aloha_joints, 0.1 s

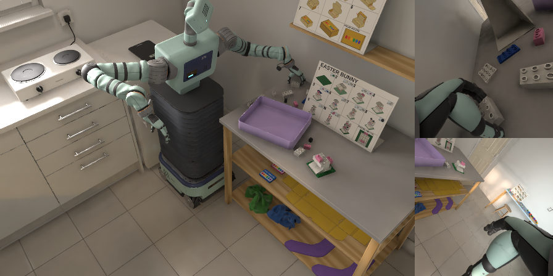R joints 105 134 -92 132 115 -59 26, 378 -419 212, 0 0 -100, 99 17 0, 81, tips 13 -10 103, 18 89 104, 3 90 105. L joints -12 47 32 121 66 -92 56, 365 526 22, 0 0 -100, -87 -49 0, 57, tips 13 -3 105, 17 -74 106, 3 -71 105. Torso joints 177. Base. Camera 1427 -944 1298, -57 43 -70, 63 77 -5
[-0.216, 0.812, 0.554, 2.112, 1.144, -1.598, 0.985, 0.71, 0.013, -0.003, 0.105, 0.017, -0.074, 0.106, 0.003, -0.071, 0.105, 1.841, 2.342, -1.613, 2.299, 1.999, -1.022, 0.462, 1.00, 0.013, -0.010, 0.103, 0.018, 0.089, 0.104, 0.003, 0.090, 0.105, 0.177, 0.000, 0.000, 0.000]

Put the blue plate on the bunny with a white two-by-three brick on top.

[-0.215, 0.816, 0.554, 2.109, 1.151, -1.595, 0.976, 0.64, 0.013, -0.004, 0.105, 0.017, -0.069, 0.106, 0.003, -0.066, 0.105, 1.841, 2.342, -1.613, 2.299, 1.999, -1.022, 0.462, 1.00, 0.013, -0.010, 0.103, 0.018, 0.089, 0.104, 0.003, 0.090, 0.105, 0.177, 0.000, 0.000, 0.000]
